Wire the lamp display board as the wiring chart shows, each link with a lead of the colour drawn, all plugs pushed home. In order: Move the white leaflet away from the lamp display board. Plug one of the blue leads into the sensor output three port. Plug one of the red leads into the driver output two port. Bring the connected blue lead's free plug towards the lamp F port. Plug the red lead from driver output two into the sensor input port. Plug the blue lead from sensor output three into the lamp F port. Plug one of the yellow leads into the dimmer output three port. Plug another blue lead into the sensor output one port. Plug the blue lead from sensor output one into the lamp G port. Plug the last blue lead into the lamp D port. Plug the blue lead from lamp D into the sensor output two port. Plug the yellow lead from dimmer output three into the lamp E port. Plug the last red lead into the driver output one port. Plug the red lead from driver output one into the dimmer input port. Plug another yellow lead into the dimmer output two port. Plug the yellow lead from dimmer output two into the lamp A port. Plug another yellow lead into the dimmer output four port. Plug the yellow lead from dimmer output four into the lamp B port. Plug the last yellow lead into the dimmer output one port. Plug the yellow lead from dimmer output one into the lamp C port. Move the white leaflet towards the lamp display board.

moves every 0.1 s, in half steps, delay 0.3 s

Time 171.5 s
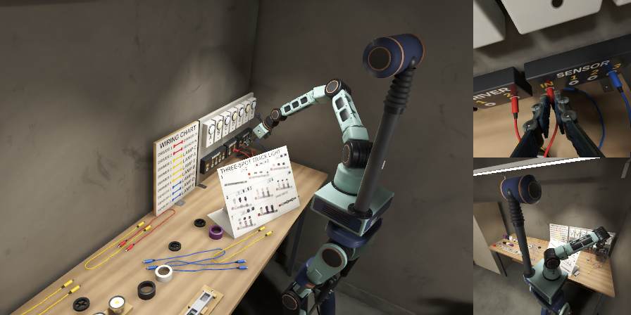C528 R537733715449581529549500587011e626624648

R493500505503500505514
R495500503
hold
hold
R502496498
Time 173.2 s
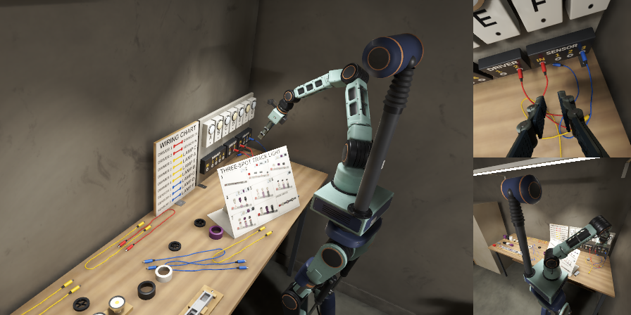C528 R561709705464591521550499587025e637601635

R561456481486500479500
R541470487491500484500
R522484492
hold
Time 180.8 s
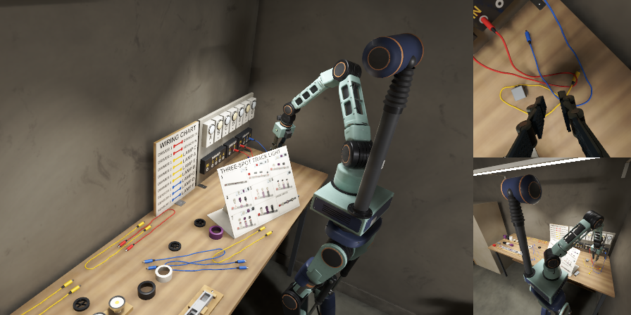C528 R576728691488597519585500553026e625597631

R440526568525478519500
R439528574525478521500
R442526568523480521500
R452520558519484518500
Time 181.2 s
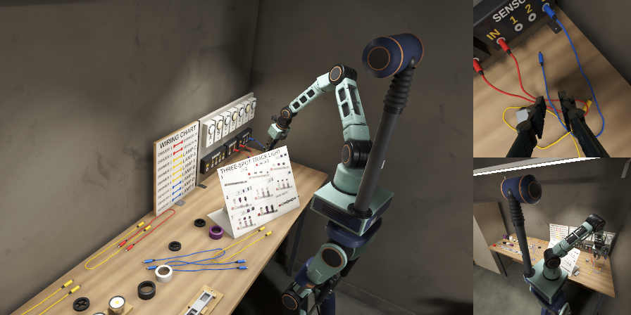C528 R564733705473591531576500565026e623606638

R463514544513488515500
R474510532510490512500
R486504518
hold
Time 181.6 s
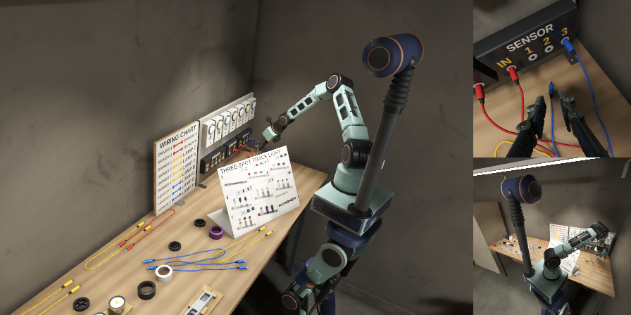C528 R555738717460583537568500573026e625616644

R498500500502500500500
hold
hold
R492518500500510500500
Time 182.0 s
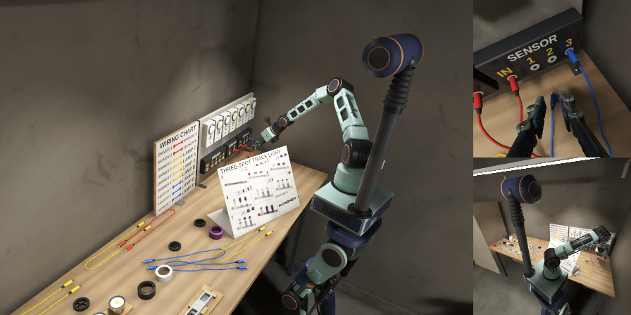C528 R552739720455581539566500576026e627621647

R484538501500520500500
R477550504500524500500
R480552506500522500500
R489546506
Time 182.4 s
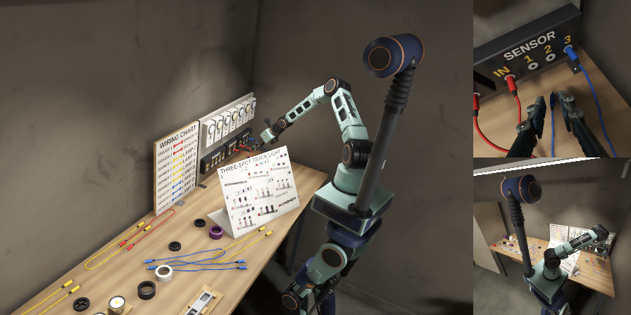C528 R550743720458580542571500571026e618622646

R495534507
R499526504500502498500
R498516500
R498508498
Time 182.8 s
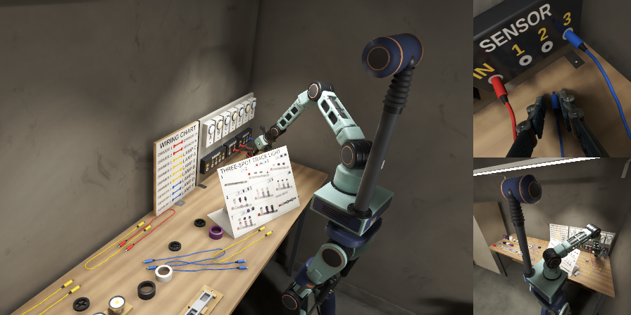C528 R548752721462580545577501564026e606626645

hold
hold
R500504500500500500474
hold
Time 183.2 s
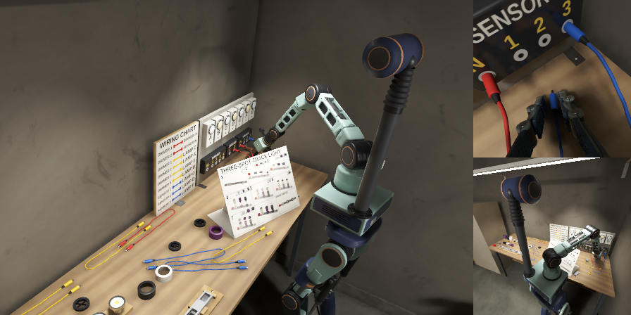C528 R547754721462580546577500563026e604629645

hold
hold
hold
hold
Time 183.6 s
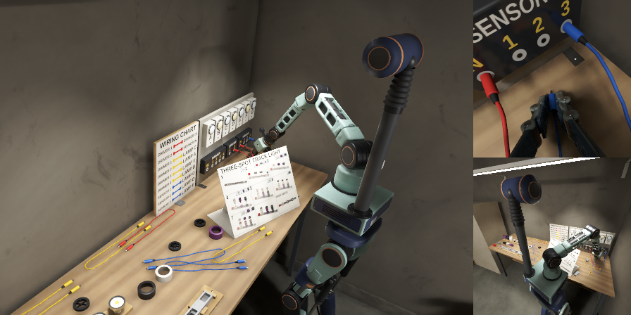C528 R547755721463580546577500563012e604629645

hold
hold
R500474500
R500444500
R500418500
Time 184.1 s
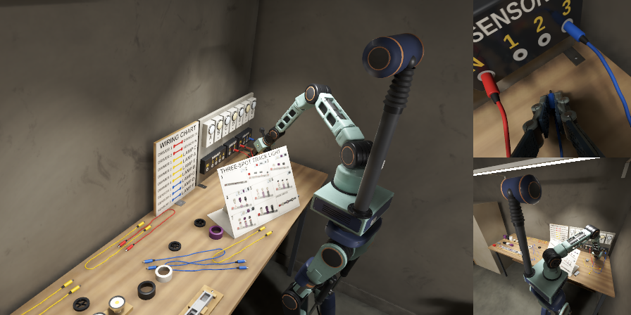C528 R547755721462580546577500563011e604629645

R502414500
R502410500
R502410500500498502500
R506404499503492505500
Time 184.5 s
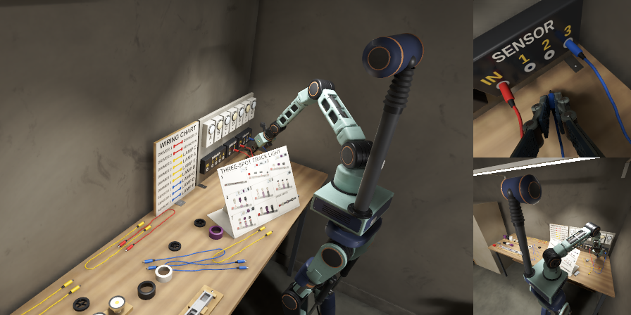C528 R547744721462580546577500563011e606621643

R514396501505484505500
R520388500507474507500
R527380499508470512500
R529374499510468514500e662512502
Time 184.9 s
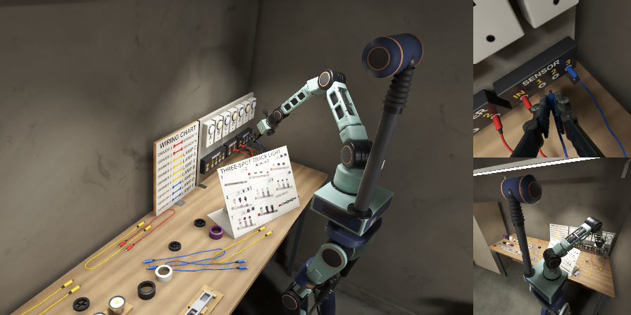C528 R548721721460579546575500566011e621606638

R525380499508468514500
R517398507508472512500
R502422513506478511500
R480462519503486507500
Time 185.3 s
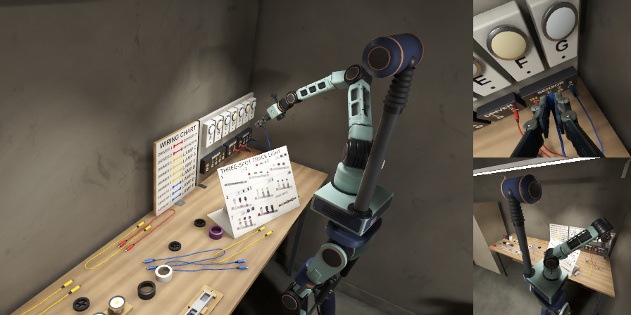C528 R554696720446573541560500580011e652606637

R470496521
R475506514
R493502505502502502500
hold
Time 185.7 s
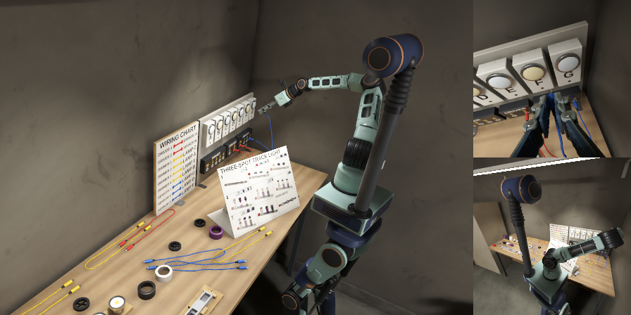C528 R554682722437569535548500588011e659612639

hold
hold
hold
hold
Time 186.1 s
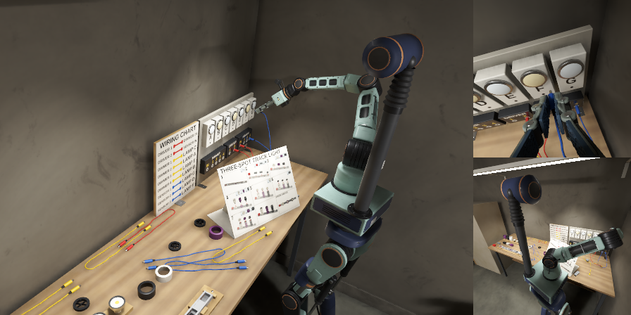C528 R551683724436568535548500588011e657613640

R491518494
R484538487
R479550484
R479552484
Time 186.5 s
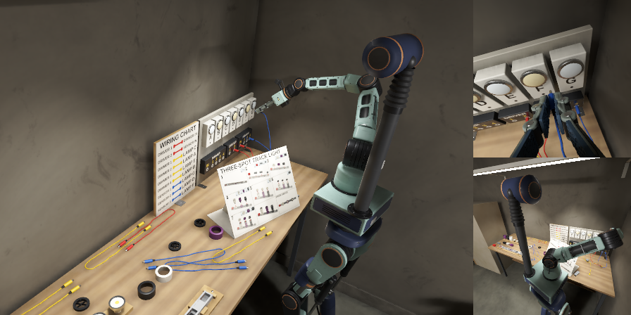C528 R551683724436568535548500588011e657613640

R478544488
R481534494
R482520501
R482508507
